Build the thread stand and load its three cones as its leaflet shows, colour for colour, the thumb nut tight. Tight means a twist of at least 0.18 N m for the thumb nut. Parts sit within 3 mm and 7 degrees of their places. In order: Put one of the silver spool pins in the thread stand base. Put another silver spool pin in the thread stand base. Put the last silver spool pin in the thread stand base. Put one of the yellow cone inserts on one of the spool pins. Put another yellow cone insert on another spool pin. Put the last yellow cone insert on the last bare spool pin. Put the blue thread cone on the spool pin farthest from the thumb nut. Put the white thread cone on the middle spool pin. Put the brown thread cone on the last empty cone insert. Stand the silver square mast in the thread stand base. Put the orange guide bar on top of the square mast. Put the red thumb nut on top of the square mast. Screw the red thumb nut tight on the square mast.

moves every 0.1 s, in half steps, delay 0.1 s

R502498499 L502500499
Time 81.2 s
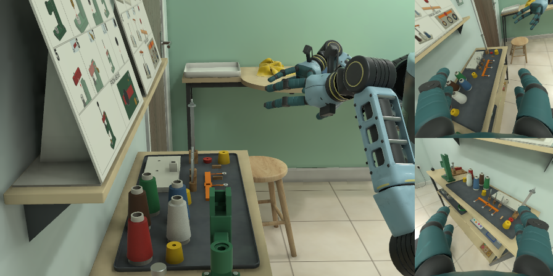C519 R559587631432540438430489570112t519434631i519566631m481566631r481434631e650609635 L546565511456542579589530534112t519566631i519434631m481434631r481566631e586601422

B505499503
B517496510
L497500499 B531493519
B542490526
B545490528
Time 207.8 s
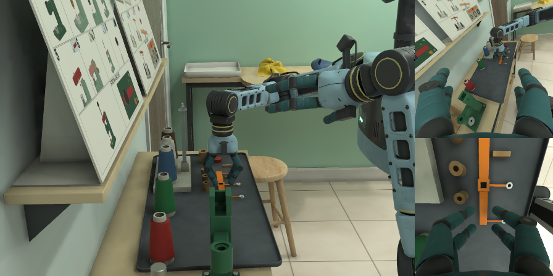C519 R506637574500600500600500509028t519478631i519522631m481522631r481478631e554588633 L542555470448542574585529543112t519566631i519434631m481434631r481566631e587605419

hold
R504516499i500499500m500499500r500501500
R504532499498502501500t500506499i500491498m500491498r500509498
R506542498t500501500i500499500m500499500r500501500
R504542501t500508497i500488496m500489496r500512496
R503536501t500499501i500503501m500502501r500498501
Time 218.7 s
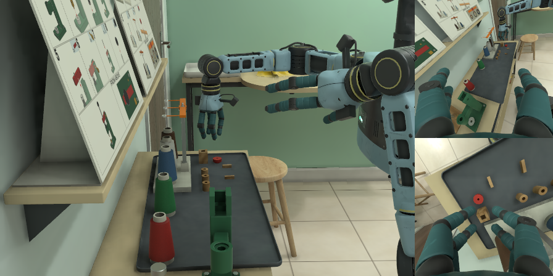C519 R498626633500600500472500404027t519478631i519521631m481521631r481479631e573568651 L542555470448543574585529543112t519566631i519434631m481434631r481566631e587605419

R521558511500458500500
R512528504
hold
hold
hold
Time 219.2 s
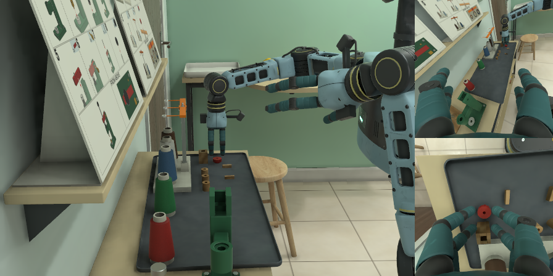C519 R502638635500600500500500400027t519478631i519521631m481521631r481479631e575570652 L542555470448543574585529543112t519566631i519434631m481434631r481566631e587605419

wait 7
R500498500
hold
hold
hold
R501518497t500501500i500499500m500499500r500501500
R501536497499500503500t500507498i500489496m500489496r500511496
R501544497t500503500i500497500m500497500r500503500
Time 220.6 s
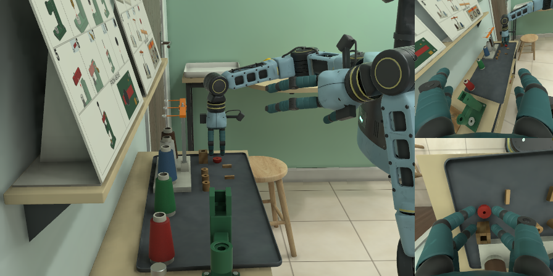C519 R501638635500600500501500400026t519479631i519521631m481521631r481479631e575570652 L542555470448543574585529543112t519566631i519434631m481434631r481566631e587605419

R502540499t500508497i500486495m500487495r500514495
R502526499t500499501i500503501m500503501r500497501
R502514499t500498501
hold
hold
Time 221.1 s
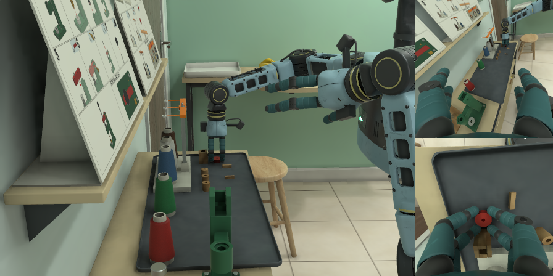C519 R501645635499600500501500400016t519483630i519515630m481515630r481485630e574572651 L542555470448543574585529543112t519566631i519434631m481434631r481566631e587605419

hold
Rm500501501
Rt500504500i500496500m500497500r500504500
Rm500496500
Rt500504500m500496500r500504500
Rt500504500i500496500m500496500r500504500
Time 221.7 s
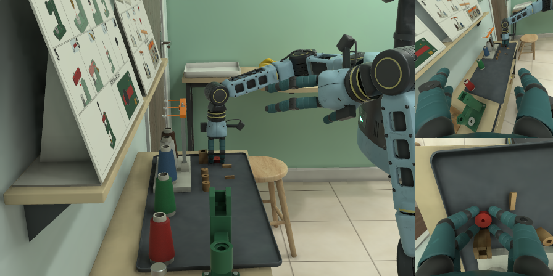C519 R501646635499600500501500400014t519485631i519515631m481516631r481485631e574572651 L542555470448543574585529543112t519566631i519434631m481434631r481566631e587605419

Rt500504500i500496500m500496500r500504500
Rt500505500m500496500r500504500
Rt500505500i500496500m500496500r500504500
Rt500501500i500496500m500501500r500504500
Rt500501499i500498499m500498499r500502499
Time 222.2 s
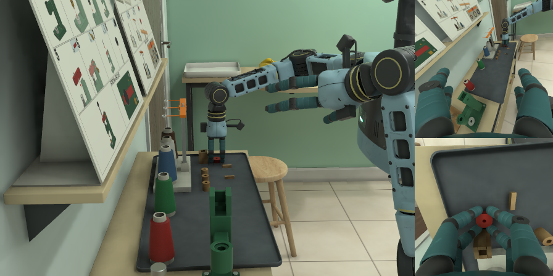C519 R501646635499600500501500400004t519491631i519511631m481512631r481489631e574572651 L542555470448543574585529543112t519566631i519434631m481434631r481566631e587605419

Rt500504498i500494497m500493497r500506497
Rt500508497i500490495m500488495r500510495
Rt500508497i500489495m500488495r500511495
Ri500489495r500511495
hold
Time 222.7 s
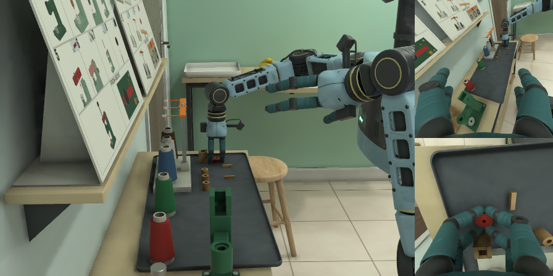C519 R501646635499600500501500400000t519493630i519509630m481509630r481492630e574572651 L542555470448543574585529543112t519566631i519434631m481434631r481566631e587605419

hold
R502480499500494500500i500490496
R503462497500490500500
R504442492500480500500
R506430487500468500500
R504410477500454500500
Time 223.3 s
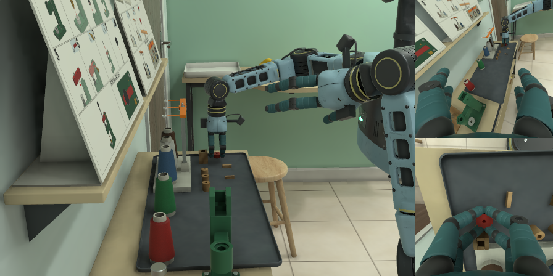C519 R501640634499600500507500400000t519493630i519509630m481508630r481492630e575571652 L542555470448543574585529543112t519566631i519434631m481434631r481566631e587605419

R503390467500442500500
R497374456502432499500
R492364450502426499500e472468489 Le498500501
R482360445502422499500
R471360443500420500500
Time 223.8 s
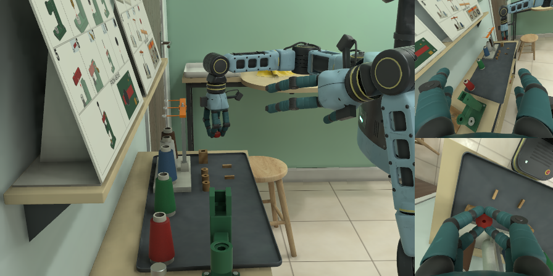C519 R501618628499600500546500411000t519493630i519508630m481508630r481492630e575567652 L542555470448543574585529543112t519566631i519434631m481434631r481566631e587605419

R459364440499416498500
R446370441500414500500
R436378440502412499500
R425390440502412499500
R417408443502412499500
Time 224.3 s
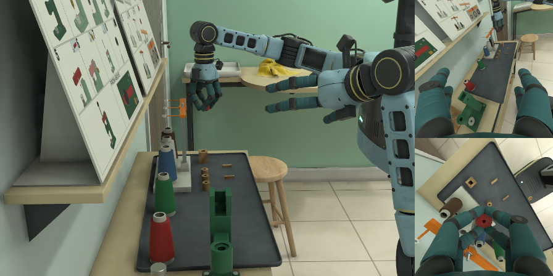C519 R491593617499600499586500449000t520494630i519508630m481508630r481493630e562560645 L542555470448543574585529543112t519566631i519434631m481434631r481566631e586605419

R417428447501412502500e416452405
R432456459501422502500
R452480473501438504500
R472494487501460504500
hold
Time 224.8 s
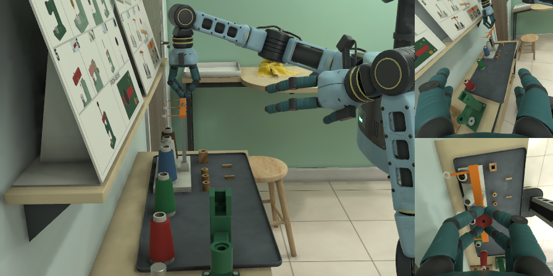C519 R478583608500600499600500498000t520494630i519508630m481508629r481493630e548553629 L542555470448542574585529543112t519566631i519434631m481434631r481566631e586605419

hold
R500500500
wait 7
R504500501
hold
hold
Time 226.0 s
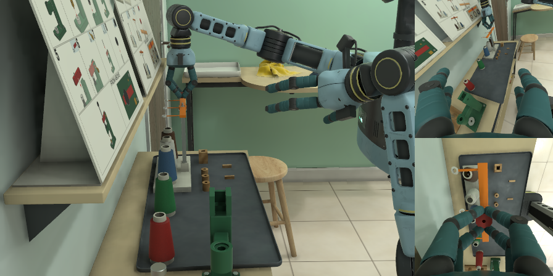C519 R476583608499600500600501504000t520494630i519508630m481508629r481493630e547552627 L542555470448542574585529543112t519566631i519434631m481434631r481566631e586605419

hold
R503508501
R504516499499500498500
R504520499
R504520499
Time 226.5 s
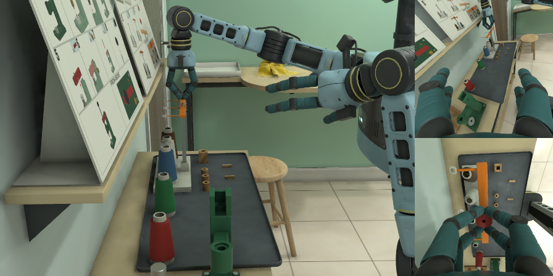C519 R477584608500600500600500504000t520494630i519508630m481508629r481493630e547553628 L542555470448542574585529543112t519566631i519434631m481434631r481566631e586605419

R502516499
R502514499
R503512501
R503512501
hold
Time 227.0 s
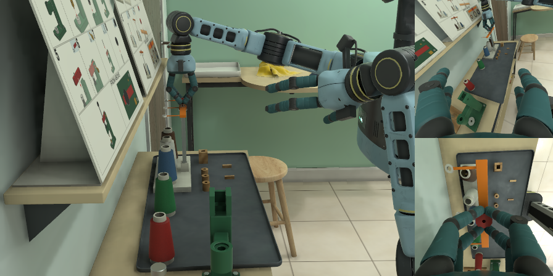C519 R477588608500600500600500504000t520494630i519508630m481508629r481493630e547555628 L542555470448542574585529543112t519566631i519434631m481434631r481566631e586605419

hold
hold
R504500499
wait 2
R503500501
R503500501500506500500
R503500501500542500500
